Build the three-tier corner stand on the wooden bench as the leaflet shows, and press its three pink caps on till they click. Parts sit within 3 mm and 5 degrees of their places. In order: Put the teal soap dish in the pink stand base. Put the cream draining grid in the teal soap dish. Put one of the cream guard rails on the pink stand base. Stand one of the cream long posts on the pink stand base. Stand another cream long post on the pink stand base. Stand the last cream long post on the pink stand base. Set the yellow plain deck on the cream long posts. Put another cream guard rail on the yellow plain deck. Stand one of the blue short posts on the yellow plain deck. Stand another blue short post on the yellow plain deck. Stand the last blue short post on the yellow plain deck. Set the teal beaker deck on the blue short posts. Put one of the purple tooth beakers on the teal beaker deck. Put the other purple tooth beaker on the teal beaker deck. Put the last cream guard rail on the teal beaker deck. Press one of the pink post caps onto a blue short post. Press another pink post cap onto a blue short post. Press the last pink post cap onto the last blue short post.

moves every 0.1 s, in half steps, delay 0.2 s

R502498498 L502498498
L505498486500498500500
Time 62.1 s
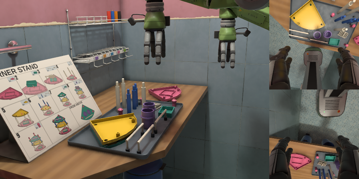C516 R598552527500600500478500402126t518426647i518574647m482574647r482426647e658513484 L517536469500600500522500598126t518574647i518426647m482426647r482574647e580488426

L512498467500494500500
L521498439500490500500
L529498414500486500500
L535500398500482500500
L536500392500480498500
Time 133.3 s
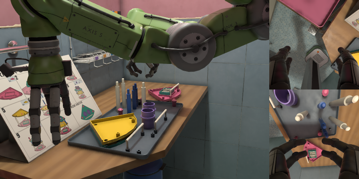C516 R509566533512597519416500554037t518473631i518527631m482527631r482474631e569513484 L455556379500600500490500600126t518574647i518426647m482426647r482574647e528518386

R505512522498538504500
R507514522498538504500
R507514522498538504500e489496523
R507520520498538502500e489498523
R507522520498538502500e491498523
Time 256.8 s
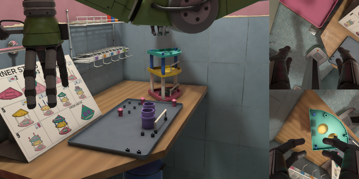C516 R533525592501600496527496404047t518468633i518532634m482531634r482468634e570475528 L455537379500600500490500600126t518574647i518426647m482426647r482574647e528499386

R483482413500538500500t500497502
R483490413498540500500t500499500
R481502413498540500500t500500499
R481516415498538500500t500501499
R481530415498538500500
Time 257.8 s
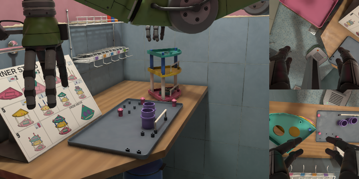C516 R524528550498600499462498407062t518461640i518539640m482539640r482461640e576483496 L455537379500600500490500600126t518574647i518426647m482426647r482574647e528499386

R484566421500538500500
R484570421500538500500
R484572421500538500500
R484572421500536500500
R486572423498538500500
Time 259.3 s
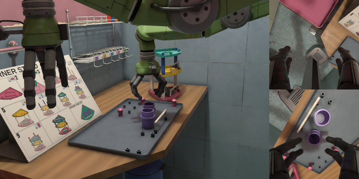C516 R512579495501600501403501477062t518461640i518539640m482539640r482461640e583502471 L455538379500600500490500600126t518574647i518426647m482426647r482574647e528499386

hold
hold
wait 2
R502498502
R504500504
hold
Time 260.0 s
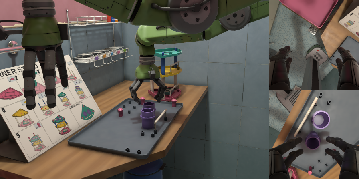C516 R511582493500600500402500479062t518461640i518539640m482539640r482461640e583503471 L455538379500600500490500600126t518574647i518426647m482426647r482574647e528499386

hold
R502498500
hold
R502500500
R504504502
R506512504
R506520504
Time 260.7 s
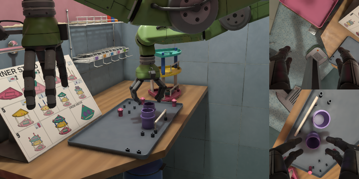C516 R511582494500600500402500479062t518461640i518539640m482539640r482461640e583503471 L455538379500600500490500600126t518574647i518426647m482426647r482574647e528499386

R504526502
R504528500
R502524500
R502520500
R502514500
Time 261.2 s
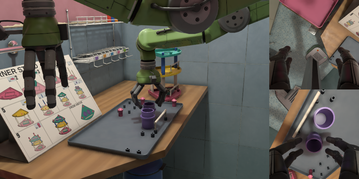C516 R512588495500600500402500479062t518461640i518539640m482539640r482461640e583505471 L455538379500600500490500600126t518574647i518426647m482426647r482574647e528499386

hold
hold
hold
Rt500503496i500495494m500495494r500505494
Rt500510491i500490491m500490491r500510491
Rt500511492i500488492m500488492r500512492
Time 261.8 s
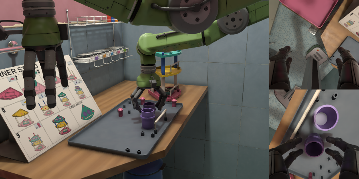C516 R512591495500600500402500479062t518461640i518539640m482539640r482461640e582506471 L455538379500600500490500600126t518574647i518426647m482426647r482574647e528499386

Rt500508494i500489495m500490495r500511495
Rt500504498i500491498m500491498r500509498
hold
Rt500503500i500495500m500495500r500505500
Rt500506500i500501500m500496500r500499500
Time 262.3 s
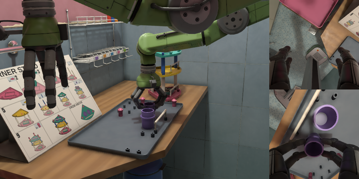C516 R512591495500600500402500479035t518473631i518524631m482524631r482476631e582506471 L455538379500600500490500600126t518574647i518426647m482426647r482574647e528499386

Rt500505500i500501500m500501500
Rt500502499i500495498m500496498r500505498
Rt500504497i500488495m500490495r500510496
Ri500487495m500488495r500511496
R502498500t500505497i500489496m500490496
R502494500r500510496
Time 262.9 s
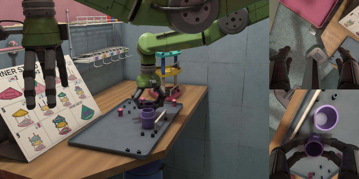C516 R512591495500600500402500479032t518475631i518523631m482522631r482477630e582506471 L455538379500600500490500600126t518574647i518426647m482426647r482574647e528499386

R502486500
R502474500t500506497
R502466500i500489495m500490495r500511495
R504462500
R502466500i500488495m500489495
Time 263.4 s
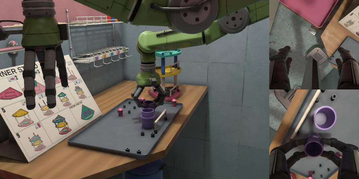C516 R512589495500600500402500478032t519475631i518523631m482522631r482477631e583506471 L455538379500600500490500600126t518574647i518426647m482426647r482574647e528499386

Rr500512495
R502494500
Rt500507497
Rt500507496i500487494
R502494502m500488494r500513494
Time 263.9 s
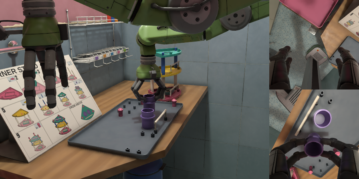C516 R512582494500600500402500479032t519475631i518523631m482522631r482477631e584503471 L455538379500600500490500600126t518574647i518426647m482426647r482574647e528499386

R506484506
R513472513i500486494
R521460525t500508496
R528448537m500487494r500514494e518494503
R537436548
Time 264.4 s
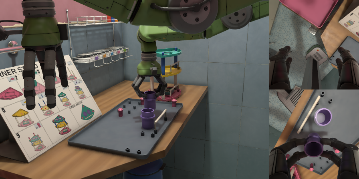C516 R513578496500600500402500478032t519475631i518523631m482521631r482477631e585502471 L455538379500600500490500600126t518574647i518426647m482426647r482574647e528499386

R541428556
R543424560
R545424562
R545422562
R547422564
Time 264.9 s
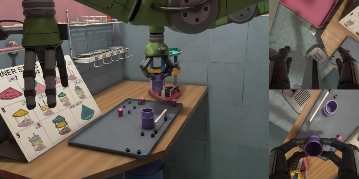C516 R523561510499600500402499479032t519475631i518523631m482521630r482477631e590498472 L455537379500600500490500600126t518574647i518426647m482426647r482574647e528499386

R546424566
R544426568
R542428570
R542430574
R538436578
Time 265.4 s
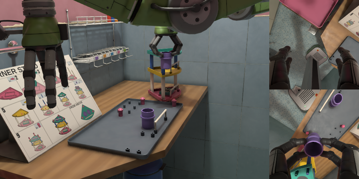C516 R534542526499600500402499478032t519475631i518523631m482521630r482477631e591496476 L455537379500600500490500600126t518574647i518426647m482426647r482574647e528499386

R534440582
R531446588
R527454593502500500500
R519466599
R512478604
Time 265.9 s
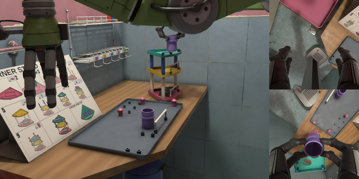C516 R542528545500600500402500478032t519475631i518523631m482521630r482477631e587489488 L455537379500600500490500600126t518574647i518426647m482426647r482574647e528499386

R504490604
R499500600e476480573
R497508592504500500500
R498514578
R499526558
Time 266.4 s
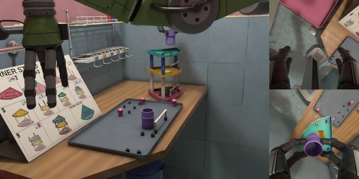C516 R544523574500600499402500478032t519475631i518523631m482521630r482477631e581482508 L455537379500600500490500600126t518574647i518426647m482426647r482574647e528499386

R500532536
R499532516
R500524502
R500514496
hold
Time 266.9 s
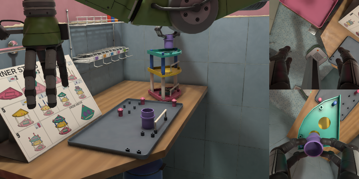C516 R543529586500600500402500478032t519475631i518523631m482521630r482477631e578482519 L455537379500600500490500600126t518574647i518426647m482426647r482574647e528499386

hold
hold
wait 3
R500498496
hold
hold
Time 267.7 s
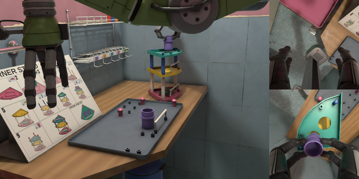C516 R543531586500600501402500478032t519475631i518523631m482521630r482477631e578483518 L455537379500600500490500600126t518574647i518426647m482426647r482574647e528499386

hold
R502504498
R504510498
R504512498
R502510498t499508496i501486494m501488494r501514494
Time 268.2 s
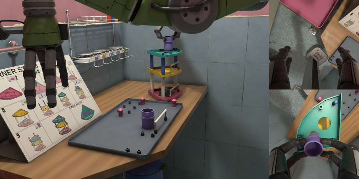C516 R543532586500600501402500478032t519475631i518523631m482521630r482477631e578484518 L455537379500600500490500600126t518574647i518426647m482426647r482574647e528499386

R502510498i501486494m501488494r501514494
R502510498i501486494m501488494r501514494
R502514498i501486493m501488494r501513494
R500518498i501486493m501488494r501513494
R502522498i501486493m501488494r501513494
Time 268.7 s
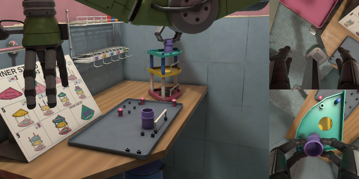C516 R543535586500600501402500478032t518475631i518523631m482521630r482477631e579486517 L455537379500600500490500600126t518574647i518426647m482426647r482574647e528499386

R502522500i501486493m501488494r501513494
R502522500i501486493m501488494r501513494
R502522498i501486493m501488494r501513494
R502522498i501486493m501488494r501514494
R502520498i501486493m501488494r501513494
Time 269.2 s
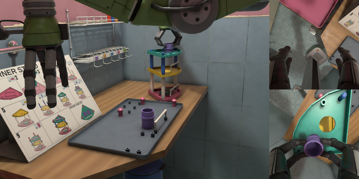C516 R543541586500600501402500478032t518475631i518523631m482521630r482477631e579488517 L455537379500600500490500600126t518574647i518426647m482426647r482574647e528499386

R500516498i501486493m501488494r501513494
R502510498i501486493m501488494r501513494
R502502498i501486493m501488494r501513494
Ri501486494m501488494r501513494
Ri501486494m501488494r501513494
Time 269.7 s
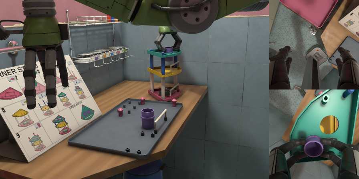C516 R543546586500600501402500478032t518475631i518523631m482521630r482477631e579491517 L455537379500600500490500600126t518574647i518426647m482426647r482574647e528499386

Ri501486494m501488494r501513494
Rt500506498i501489496m501491496r501510496
Rt500502499i500496499m500497499r500504499
Rt500499500i500501500m500501500r500499500
Rt500498500
Rt500497500i500503500m500502500r500498500
Rt500497500i500503500m500503500r500497500
Rt500495500i500507500m500508500r500494500
Rt500495500i500507500m500509500r500493500
Rt500497500
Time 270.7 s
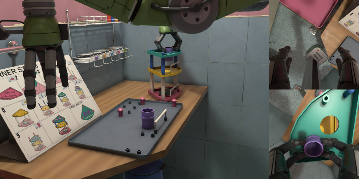C516 R543546586500600501402500478038t518472631i518525631m482523631r482475631e579491517 L455537379500600500490500600126t518574647i518426647m482426647r482574647e528499386

hold
hold
R502492498
R502484498
R502474498
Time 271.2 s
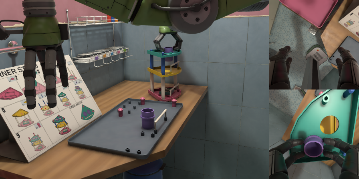C516 R543546586500600501402500478049t518467631i518532631m482532631r482468631e579491517 L455537379500600500490500600126t518574647i518426647m482426647r482574647e528499386

R502468498
R500464498
R502464498
R502464498
R502466498
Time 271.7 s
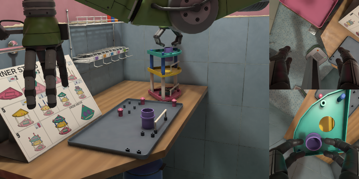C516 R543539586500600501402500478049t518467631i518532631m482532631r482468631e579488517 L455537379500600500490500600126t518574647i518426647m482426647r482574647e528499386

R502476498
hold
hold
hold
R500486496t500497506i500506508m500506508r500494508
R499474490t500494509i500507509m500507509r500493509
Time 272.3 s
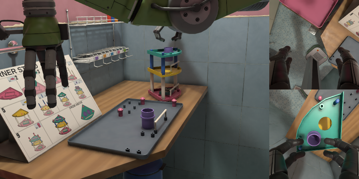C516 R543533586500600501402500478049t518467631i518532631m482532631r482468631e579484517 L455537379500600500490500600126t518574647i518426647m482426647r482574647e528499386

R495474472500496500500
R487484451498492500500t500496504e498508470
R478492429498488500500t500496503
R473496413500484500500t500499500
R471500399500482500500
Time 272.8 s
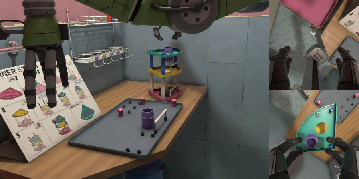C516 R541529579500600501403500475062t518461640i518539640m482539640r482461640e579484514 L455537379500600500490500600126t518574647i518426647m482426647r482574647e528499386

R470506391498480500500t500502498
R468518390498480500500t500501500
R468528392498480498500
R468538394498482498500
R468544398496482500500
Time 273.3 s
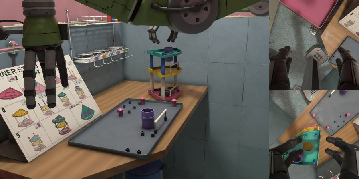C516 R534530556499600502408500461062t518461639i518539640m482539640r482461640e581489496 L455537379500600500490500600126t518574647i518426647m482426647r482574647e528499386

R471552399496482500500
R473554401498482500500
R473558403498482500500
R473560405498482500500
R473562407498482500500
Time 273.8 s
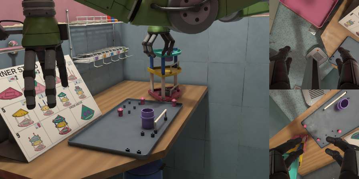C516 R525543527500600501416501445062t518461640i518539640m482539640r482461640e584497481 L455537379500600500490500600126t518574647i518426647m482426647r482574647e528499386

R475564407498482500500
R475564409498482500500
R473562409500484502500
R473562409500484502500
R475562411498484502500
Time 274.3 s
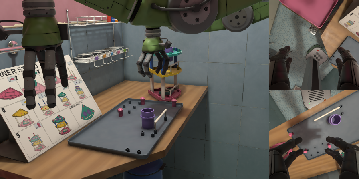C516 R518560503501600501426501433062t518461640i518539640m482539640r482461640e587505472 L455538379500600500490500600126t518574647i518426647m482426647r482574647e528499386

R478560417498484502500
R480556425498486500500
R483548437498488502500
R485540451498490502500
R492534470500494502500
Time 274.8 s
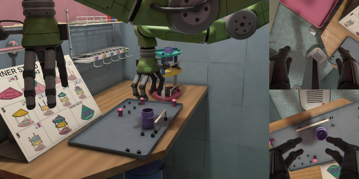C516 R511575482501600501436501423062t518461640i518539640m482539640r482461640e587510467 L455538379500600500490500600126t518574647i518426647m482426647r482574647e528499386

R497526486
R502514496
hold
hold
Re498516502
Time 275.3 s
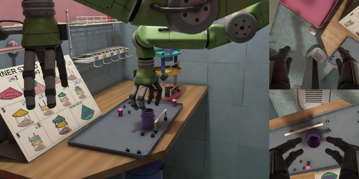C516 R509582476500600501439501421062t518461640i518539640m482539640r482461640e586513466 L455538379500600500490500600126t518574647i518426647m482426647r482574647e528499386

Re500516500 Le500498500
hold
hold
R504504502498498500500e498490502
R506512502e498492502
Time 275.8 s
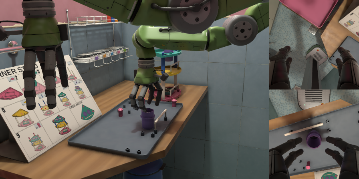C516 R509582476500600501439500421062t518461640i518539640m482539640r482461640e586515466 L455538379500600500490500600126t518574647i518426647m482426647r482574647e528499386

R506520500e498502502 Le500496500
R504526500500500500500
R502526500
R502526500
R502522500
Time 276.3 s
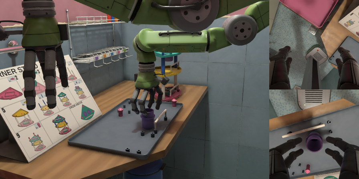C516 R510587476500600500439500421062t518461640i518539640m482539640r482461640e586515466 L455538379500600500490500600126t518574647i518426647m482426647r482574647e528498386

R502516500
R502508500
hold
hold
hold
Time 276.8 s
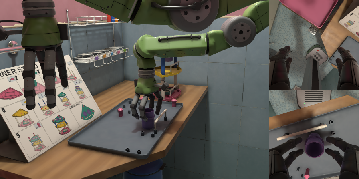C516 R510591476500600500439500421062t518461640i518539640m482539640r482461640e585516466 L455538379500600500490500600126t518574647i518426647m482426647r482574647e528498386

hold
hold
R504498502
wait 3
Rt500504495i500494492m500494492r500506492
Rt500511491i500489491m500489491r500511491
Rt500511491i500488492m500488492r500512492
Ri500489497m500490497r500510497
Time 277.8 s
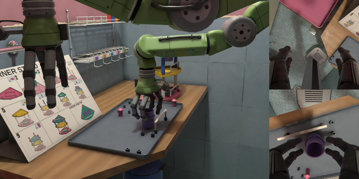C516 R510591477500600500439500421060t518462639i518538639m482538639r482462639e585516466 L455538379500600500490500600126t518574647i518426647m482426647r482574647e528498386

Rt500503498i500494499m500494499r500506499
Rt500502500i500494500m500495500r500505500
Rt500502500i500494500m500495500r500505500
Rt500503500i500499500m500495500r500500499
Rt500506500m500500499r500500499
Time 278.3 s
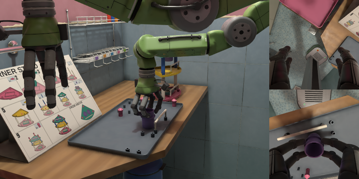C516 R510591477500600500439500421035t518473631i518524631m482524631r482476631e585516466 L455538379500600500490500600126t518574647i518426647m482426647r482574647e528498386

Rt500505499i500496498m500497498r500504498
Rt500507497i500490495m500492496r500510496
Rt500507497i500487494m500488495r500511496
R502498500i500488495
R502494500
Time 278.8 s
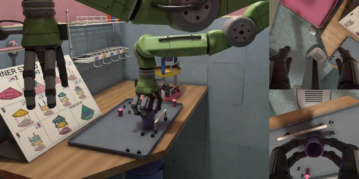C516 R510591477500600500439500421031t518477631i518523631m482523631r482477631e585516466 L455538379500600500490500600126t518574647i518426647m482426647r482574647e528498386

R502484500
R502472500
R502464500
R502462500
R502468500
